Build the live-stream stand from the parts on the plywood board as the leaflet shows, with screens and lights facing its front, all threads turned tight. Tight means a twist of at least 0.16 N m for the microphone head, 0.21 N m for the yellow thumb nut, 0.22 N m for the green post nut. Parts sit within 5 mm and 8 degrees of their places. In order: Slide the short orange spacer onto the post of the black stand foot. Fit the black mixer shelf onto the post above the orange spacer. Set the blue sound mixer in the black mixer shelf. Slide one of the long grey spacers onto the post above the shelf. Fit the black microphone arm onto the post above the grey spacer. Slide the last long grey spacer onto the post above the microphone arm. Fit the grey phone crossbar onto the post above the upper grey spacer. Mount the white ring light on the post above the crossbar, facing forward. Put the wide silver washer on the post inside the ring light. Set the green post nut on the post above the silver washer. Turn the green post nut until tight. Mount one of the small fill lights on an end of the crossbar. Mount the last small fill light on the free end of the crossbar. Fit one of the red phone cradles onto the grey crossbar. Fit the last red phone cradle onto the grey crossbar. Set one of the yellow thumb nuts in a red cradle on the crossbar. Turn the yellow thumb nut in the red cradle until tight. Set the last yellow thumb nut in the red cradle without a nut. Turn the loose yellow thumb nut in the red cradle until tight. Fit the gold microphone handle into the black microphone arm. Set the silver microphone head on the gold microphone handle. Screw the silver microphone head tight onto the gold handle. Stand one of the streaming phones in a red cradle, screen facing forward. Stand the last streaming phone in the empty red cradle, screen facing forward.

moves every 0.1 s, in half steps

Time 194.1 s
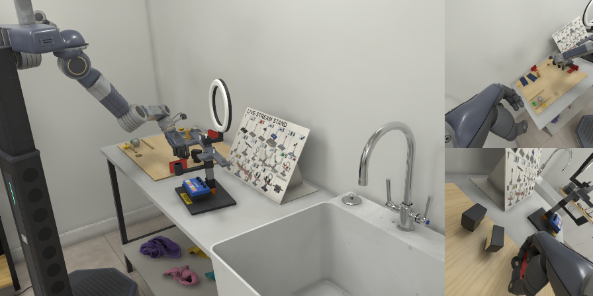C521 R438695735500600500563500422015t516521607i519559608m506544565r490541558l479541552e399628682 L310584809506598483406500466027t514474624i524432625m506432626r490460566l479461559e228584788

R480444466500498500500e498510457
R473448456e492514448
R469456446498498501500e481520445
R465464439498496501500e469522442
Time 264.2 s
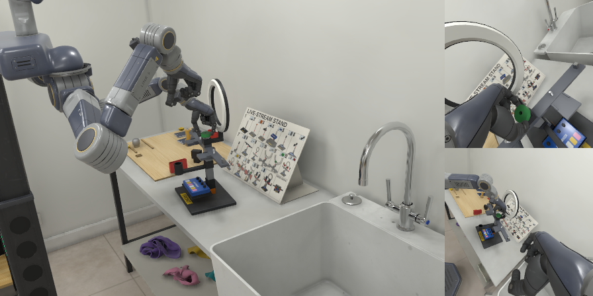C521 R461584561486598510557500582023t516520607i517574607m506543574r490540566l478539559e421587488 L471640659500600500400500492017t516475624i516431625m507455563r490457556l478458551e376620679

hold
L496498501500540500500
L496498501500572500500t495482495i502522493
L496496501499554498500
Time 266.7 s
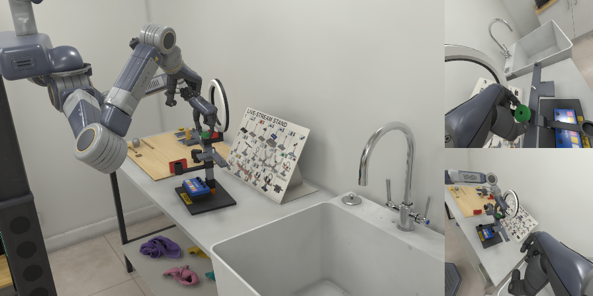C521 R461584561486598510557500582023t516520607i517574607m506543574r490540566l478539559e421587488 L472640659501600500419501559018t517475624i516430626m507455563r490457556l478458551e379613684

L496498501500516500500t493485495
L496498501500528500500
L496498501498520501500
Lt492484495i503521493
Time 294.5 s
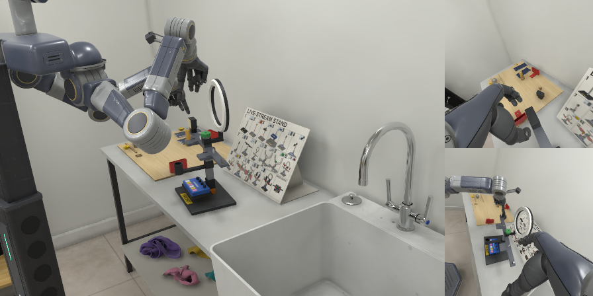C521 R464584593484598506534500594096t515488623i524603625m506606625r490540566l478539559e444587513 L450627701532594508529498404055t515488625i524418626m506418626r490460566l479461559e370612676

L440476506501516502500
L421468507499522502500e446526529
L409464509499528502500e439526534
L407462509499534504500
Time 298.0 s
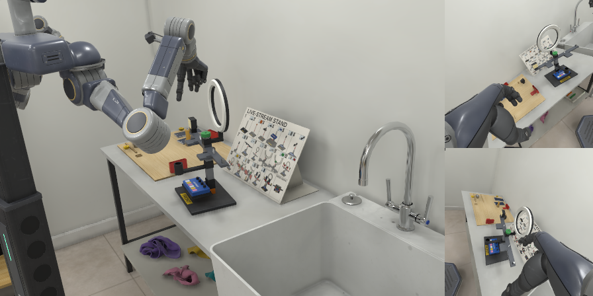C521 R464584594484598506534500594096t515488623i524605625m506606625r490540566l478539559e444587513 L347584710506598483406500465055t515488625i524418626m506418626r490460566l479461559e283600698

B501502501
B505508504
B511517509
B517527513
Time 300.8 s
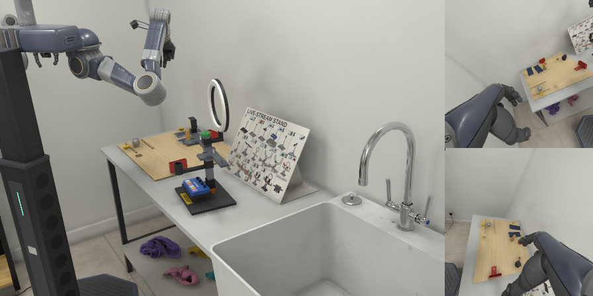C521 R429584707483599501508500600096t515488623i524605625m506606625r490540566l478539559e430587625 L286584789510598485418500442055t515488625i524418626m506418626r490460566l479461559e228600761

R507530511501512502500t500510502i500490501m500490500
R514546519501520502500t500511502i500488501m500488500
R519558524501528502500t500514501i500489500m500488500
R519562524501532502500t500510500i500491500m500488500
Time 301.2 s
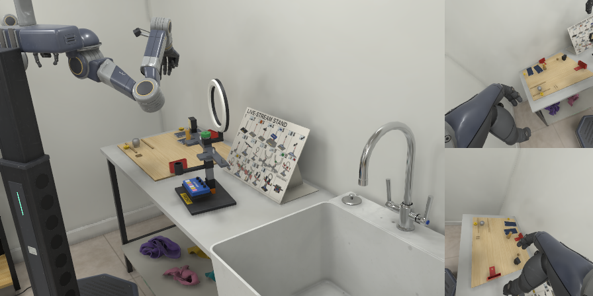C521 R432594711481598504523501597079t515499625i523592626m506595625r490540566l478539559e428593625 L286584789510598486418500442055t515488625i524418626m506418626r490460566l479461559e228600761

R520560521502534501500t500509500i500492500m500490500e480534495
R520556519502536501500t500502500i500497500m500495500e480530495
R518554520502538501500t500502500i500498500m500497500e482532501
R515550519502536499500i500499500e485530504
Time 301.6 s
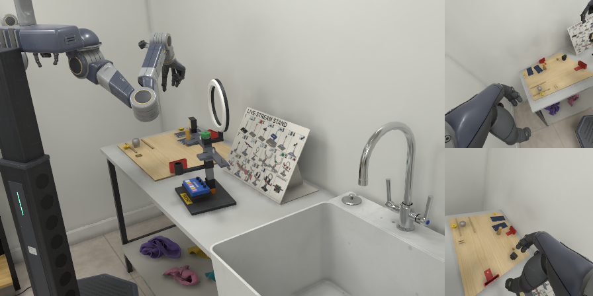C521 R437607717481598510548500588065t515506625i523586626m506586625r490540566l478539559e424600624 L286584789510598486418500442055t515488625i524418626m506418626r490460566l479461559e228600761

R515548519502536499500e487528506
R517548518502536501500t500502500
R515546517502536501500t500499500i500501500m500499500
R514544515502536501500t500504500i500499500m500496500r500500498l501501499
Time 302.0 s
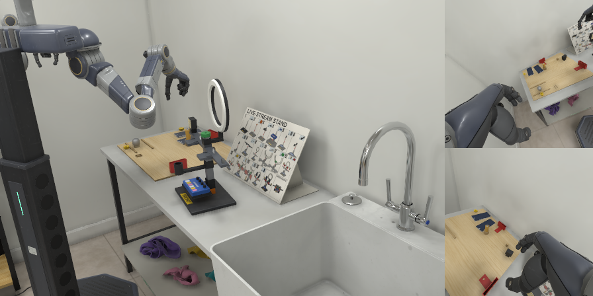C521 R440618721484597516570500571062t515508625i523585626m506585626r490540566l478539559e421607626 L286584789510598486418500442055t515488625i524418626m506418626r490460566l479461559e228600761

R514544515502536501500t500498500i500502500m500499500r501500500l501500500
R515544517502536501500t500503500i500499500m500498500r500500499
R513542517502536501500t500500499m500502500r500500501e492524523
R513542515502536499500t500502500i500500499m500500499e492524525
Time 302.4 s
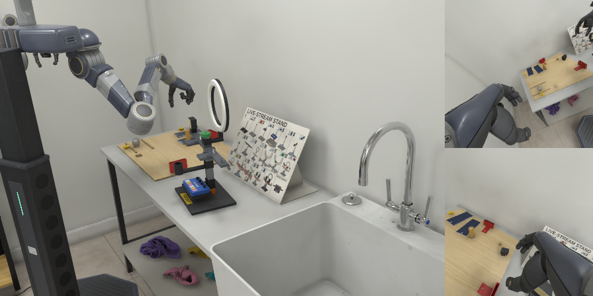C521 R444628726487597522587500549059t515509625i523585626m506583626r490540565l479539559e418614631 L286584789510598486418500442055t515488625i524418626m506418626r490460566l479461559e228600761

R514544515502536499500t500506499i500498499m500498499r500500498l500501498e491528529
R514544515502536501500t499500500i501500500m500501500r500500501l500500501e492528531
R514542515502536499500t500499500r500500501l500500501
R514542515502536499500
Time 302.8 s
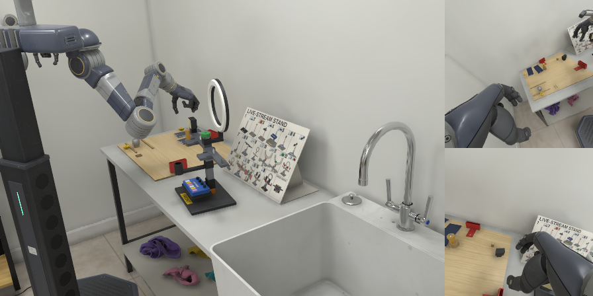C521 R448638730494596526597500523058t515511624i524584626m506583625r490540566l479539559e416620638 L286584789510598486418500442055t515488625i524418626m506418626r490460566l479461559e228600761

R514544515502536501500
R514544515502536499500i499500500
R515544517504536499500
R513546517504536499500e497514540
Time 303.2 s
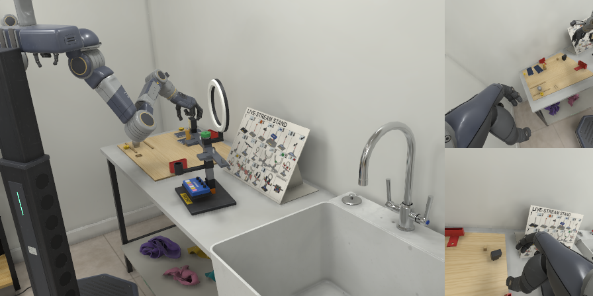C521 R451648734501596529600500496060t515510625i524585626m506584625r490540566l479539560e413625646 L286584789510598486418500442055t515488625i524418626m506418626r490460566l479461559e228600761

R513546517502536499500
R515546517502536499500
R515548517504536499500
R517552518503536497500
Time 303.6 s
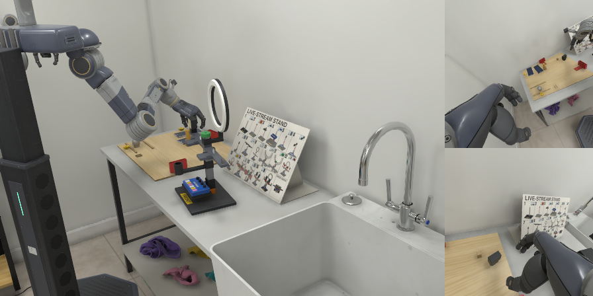C521 R455658738510595529595500468060t515510625i523585626m506584625r490540566l479539560e413628656 L286584789510598486418500442055t515488625i524418626m506418626r490460566l479461559e228600761

R518554520501536498500
R518556522502536499500e509496556
R520558521504536499500e510492558
R521560523503534497500e506490560
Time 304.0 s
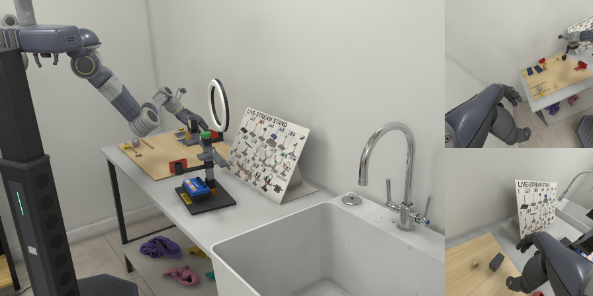C521 R460671743518595527582500443060t515510625i523585626m506584625r490540566l479539560e414628668 L286584789510598486418500442055t515488625i524418626m506418626r490460566l479461559e228600761

R519560524501530498500e506488560
R515548519502522499500
R511534511502514499500
R507516502
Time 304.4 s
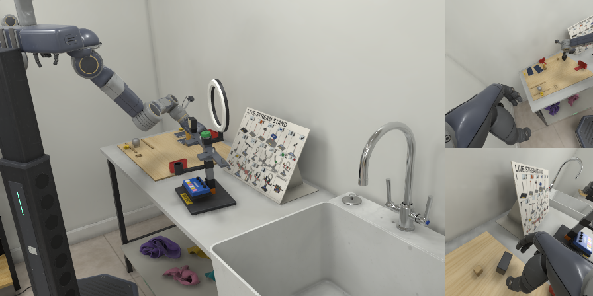C521 R464682748524594524571500430060t515510625i523585626m506584625r490540566l479539560e414626679 L286584790510598486418500442055t515488625i524418626m506418626r490460566l479461559e228600761

R501504498
hold
R499498498500500500500
hold
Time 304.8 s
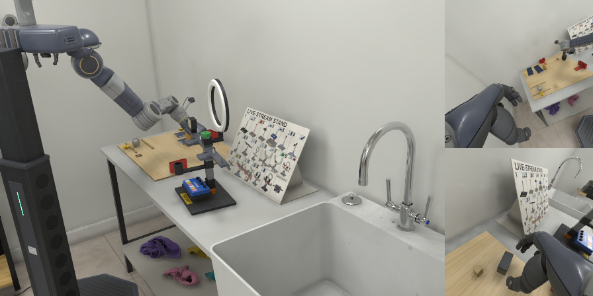C521 R464683748524594524571500429060t515510625i523585626m506584625r490540566l479539560e414626679 L286584789510598486418500442055t515488625i524418626m506418626r490460566l479461559e228600761

R500498494
R501500489
R502500491
hold
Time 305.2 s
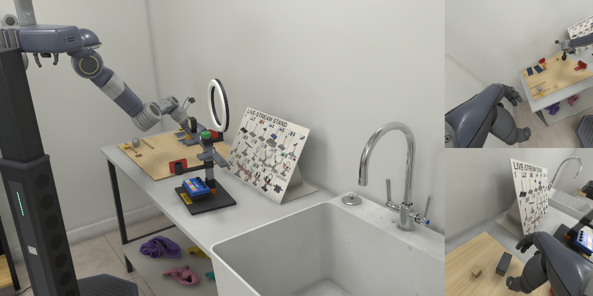C521 R464683747524594524571500429060t515510625i523585626m506584625r490540566l479539560e414626678 L286584789510598486418500442055t515488625i524418626m506418626r490460566l479461559e228600761

hold
hold
R505502505
R513506509
R516510512
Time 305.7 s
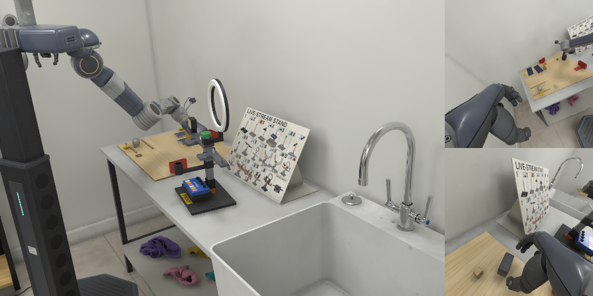C521 R465684748524594524571500429060t515510625i523585626m506584625r490540566l479539560e415625680 L286584789510598486418500442055t515488625i524418626m506418626r490460566l479461559e228600761

R516512512
R513514511
R510516508502502499500
R505516503
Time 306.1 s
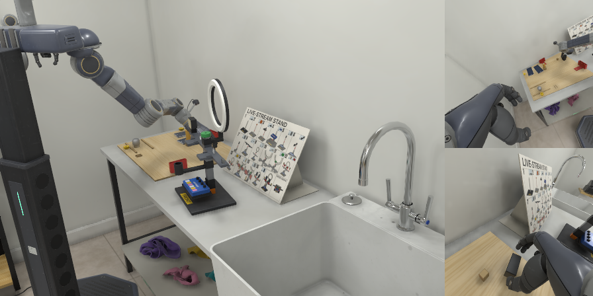C521 R469687751525594524570500429060t515510625i523585626m506584625r490540566l479539560e415624684 L286584789510598486418500442055t515488625i524418626m506418626r490460566l479461559e228600761

R502518499
R499520498
R499518498
hold
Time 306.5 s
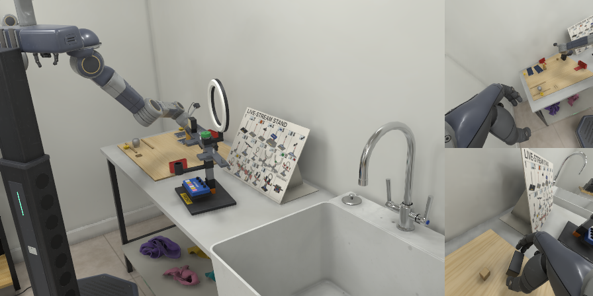C521 R469691751525594524570500429060t515510625i523585626m506584625r490540566l479539560e414624686 L286584789510598486418500442055t515488625i524418626m506418626r490460566l479461559e228600761

hold
hold
Rt500504500i500496500m500495500
hold
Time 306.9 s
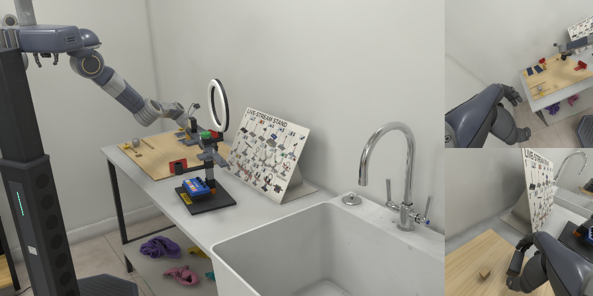C521 R469692751525594524570500429056t515511625i523583626m506582625r490540566l479539560e414624686 L286584789510598486418500442055t515488625i524418626m506418626r490460566l479461559e228600761

Rt500504500i500496500m500495500
Rt500504500i500495500m500495500
Rt500504500i500495500m500495500
Rt500504500i500495500m500495500
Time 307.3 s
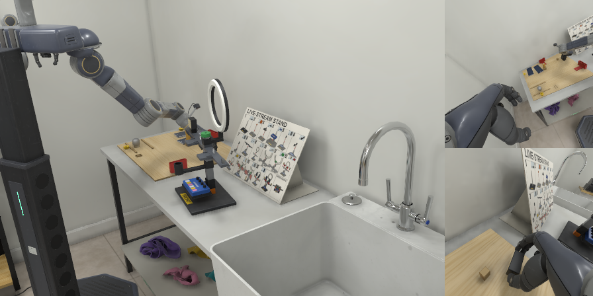C521 R469692751525594524570500429046t515516625i523577626m506576625r490540566l479539560e414624686 L286584789510598486418500442055t515488625i524418626m506418626r490460566l479461559e228600761

Rt500504500i500494500m500495500
Rt500499500i500494500m500499500
Rt500501500i500499500m500499500
Rt500507499i500498499m500497499r500500499l500500499
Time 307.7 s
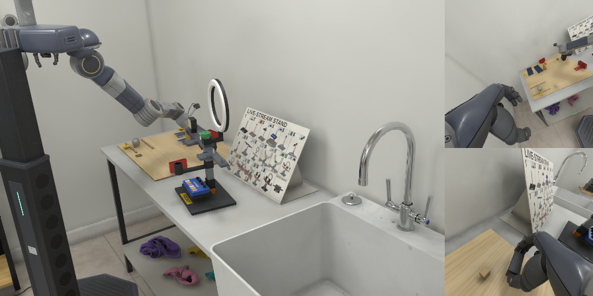C521 R469691751525594524570500429044t515515625i523574626m506574626r490540566l479539560e414624686 L286584789510598486418500442055t515488625i524418626m506418626r490460566l479461559e228600761

Rt501514498i500496499m500494498r500500497l500500497
Rt501517497i500493499m500493498l501500497
Rr500500497
Ri499492498m500492498r500500497l501501497
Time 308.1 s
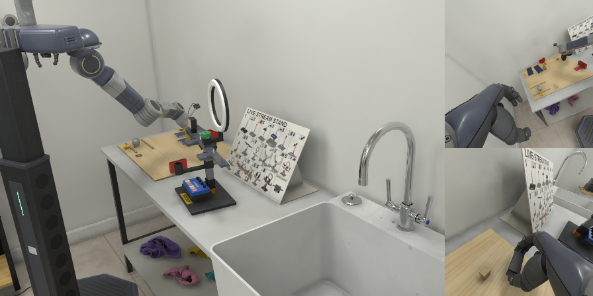C521 R469692751525594524570500429041t515518624i524574626m507574625r490540563l479539557e414624686 L286584789510598486418500442055t515488625i524418626m506418626r490460566l479461559e228600761

Rr500500497
Rr500500497
Ri499492499m499492498r500500497l500500498
R499494498
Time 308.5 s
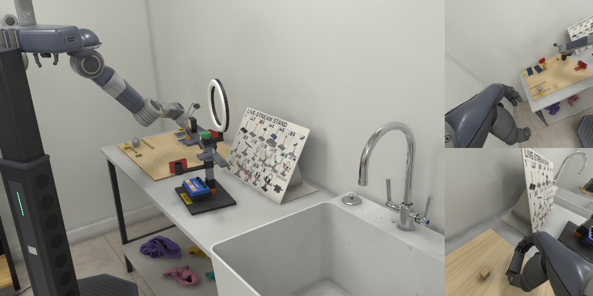C521 R469691751525594524570500429041t515517624i524574625m506574625r490540560l479540554e414624686 L286584789510598486418500442055t515488625i524418626m506418626r490460566l479461559e228600761

R501482498r500501497l500500498
R499470496500496500500
R494464493500488500500e510500475
R488462493501482502500r499501499l500501499
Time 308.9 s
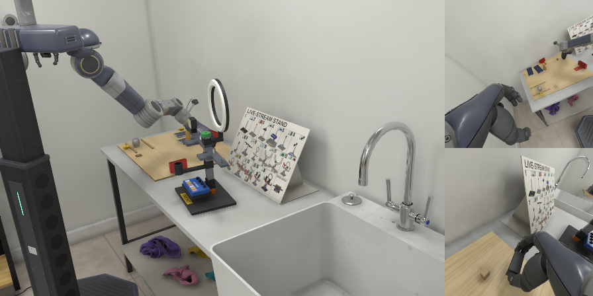C521 R468685751523594526574500433041t515517624i523574626m506574625r490541557l479540552e415624682 L286584789510598485418500442055t515488625i524418626m506418626r490460566l479461559e228600761

R481458491501476502500
R474460489500472500500
R470460488500468500500r500501499l500501499
R467462486500466500500
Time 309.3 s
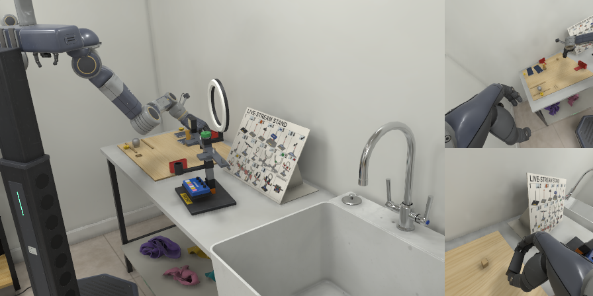C521 R462676749516594530587501452041t515517624i523574626m506574625r490542556l478541551e414627671 L286584789510598486418500442055t515488625i524418626m506418626r490460566l479461559e228600761

R467466486500464500500e491510446
R470468488500464500500
R470470488500464500500
R470472488500464500500
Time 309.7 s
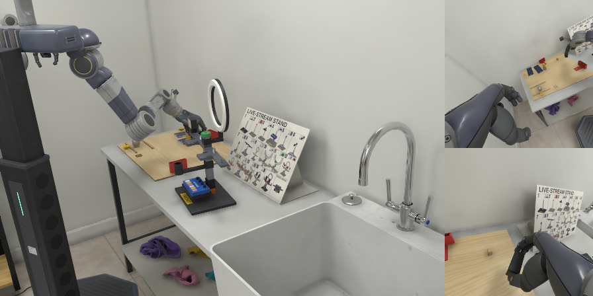C521 R454669747508594533597500477041t515517624i523574626m506573625r490542556l478542551e411629659 L286584789510598486418500442055t515488625i524418626m506418626r490460566l479461559e228600761

R470474490500464500500
R470476490500464500500e497496459
R472476489500464500500e501490458
R474476489500464500500e501488460
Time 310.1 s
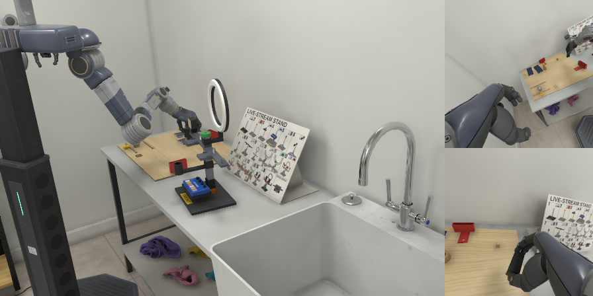C521 R448664745498594534600500505041t515517624i523574626m506573625r490542556l478542551e409629650 L286584789510598485418500442055t515488625i524418626m506418626r490460566l479461559e228600761

R472476489501464502500e506486463
R473476491501464502500e511482464
R475476490500464500500e516478467
R475478490500464500500e518474466
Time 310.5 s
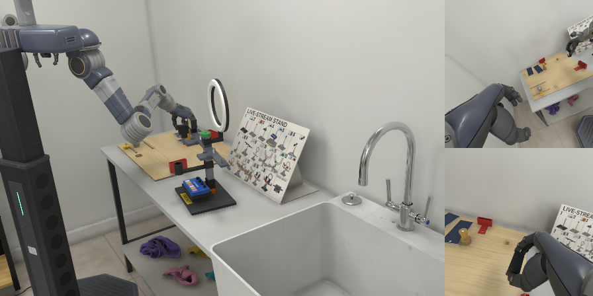C521 R441659743489594532595500532041t515517624i523574626m506573625r490542556l478542551e411625641 L286584789510598486418500442055t515488625i524418626m506418626r490460566l479461559e228600761

R472478489500466500500e520470467
R472476489500466500500e521466471
R475476490498464501500
R475478490501464502500
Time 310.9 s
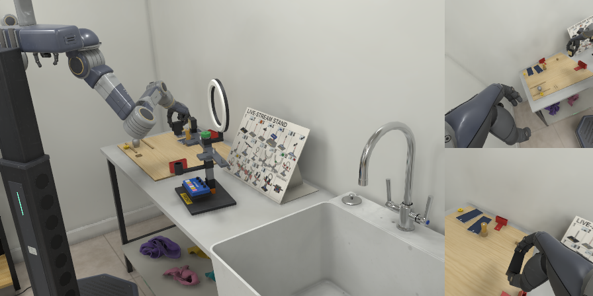C521 R435654741481594527583500557041t515517624i523574626m506573625r490542556l478542551e416618634 L286584789510598486418500442055t515488625i524418626m506418626r490460566l479461559e228600761

R473478491501464502500
R473476493500464500500
R475476492500464500500
R473476491500464500500
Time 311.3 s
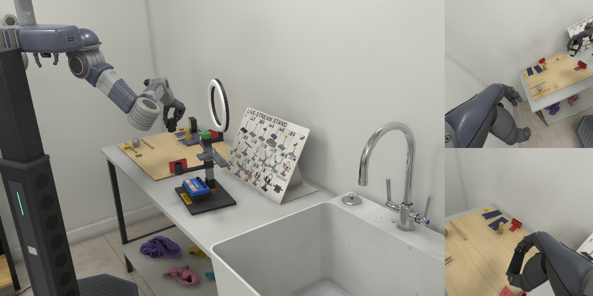C521 R430650739475594521566501575041t515517624i523574626m506573625r490542556l478542551e421609630 L286584789510598486418500442055t515488625i524418626m506418626r490460566l479461559e228600761

R473476491500464500500
R471476491500464500500e527456493
R471476491500464500500e526458495
R471474491501464502500
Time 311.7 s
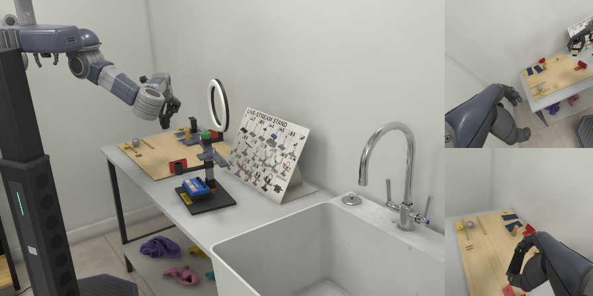C521 R423644737470595513540501592041t515517624i523574626m506573625r490542556l478542551e426600628 L286584789510598486418500442055t515488625i524418626m506418626r490460566l479461559e228600761

R471474491501464502500
R468474490500464500500
R466474491500464500500
R464472489500464500500
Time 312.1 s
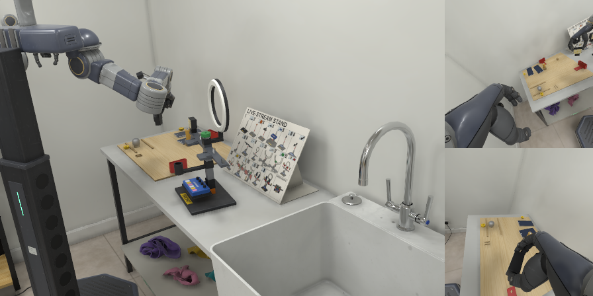C521 R416639735468595504514501599041t515517624i523574626m506573625r490542556l478542551e430595629 L286584789510598486418500442055t515488625i524418626m506418626r490460566l479461559e228600761

R464472489500464500500e516480514
R462470490500464500500
R459468488500464500500
R457468487500466500500
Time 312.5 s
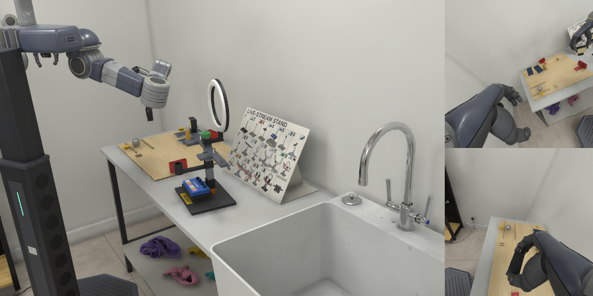C521 R407632733468595495486501599041t515517624i523574626m506573625r490542556l478542551e433592632 L286584789510598486418500442055t515488625i524418626m506418626r490460566l479461559e228600761

R457468487500470500500
R461470488498474501500
R471476491498482501500
R481484493501490502500
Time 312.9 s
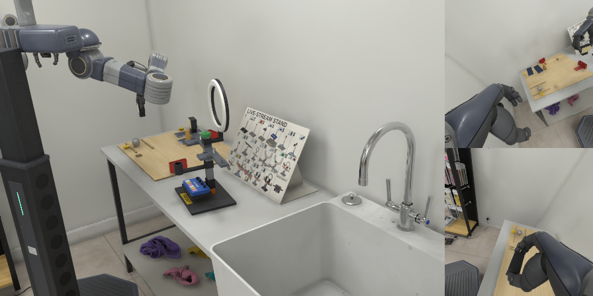C521 R400626731470595489470501595041t515517624i523574626m506573625r490542556l478542551e436589636 L286584789510598486418500442055t515488625i524418626m506418626r490460566l479461559e228600761

hold
hold
R499500498
hold
B499498500
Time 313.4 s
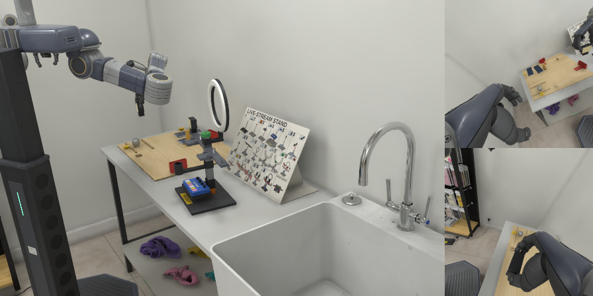C521 R399626730469595489469501595041t515517624i523574626m506573625r490542556l478542551e436589636 L286584789510598486418500442055t515488625i524418626m506418626r490460566l479461559e228600761

B497494500
B493488500
B489481500
B485474500
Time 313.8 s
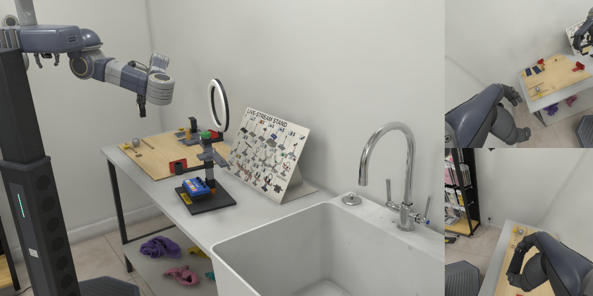C521 R402626725470595489469501595041t515517624i523574626m506573625r490542556l478542551e438589631 L289584784510598485418500442055t515488625i524418626m506418626r490460566l479461559e231600756

B482468500
B479462500
B477457500
B474453500
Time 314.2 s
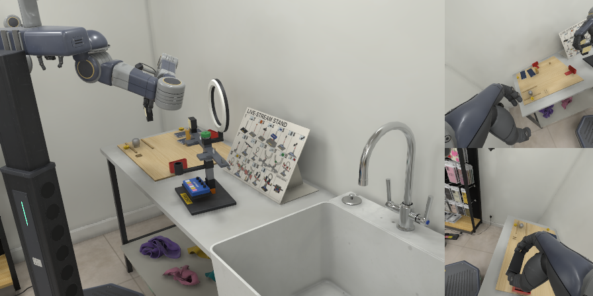C521 R413626707469595489469501595041t515517624i523574626m506573625r490542556l478542551e448589615 L300584766510598486418500442055t515488625i524418626m506418626r490460566l479461559e241600740

B472449500
B470445501
B468443501
B466441500
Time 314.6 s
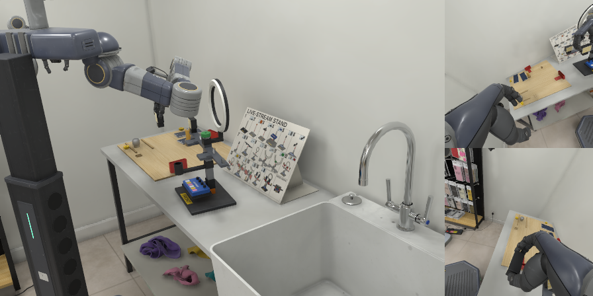C521 R428626683469595489469501595041t515517624i523574626m506573625r490542556l478542551e462589592 L314584742510598485418500442055t515488625i524418626m506418626r490460566l479461559e255600717

B466439500
B466438500
B466439500
B467440500
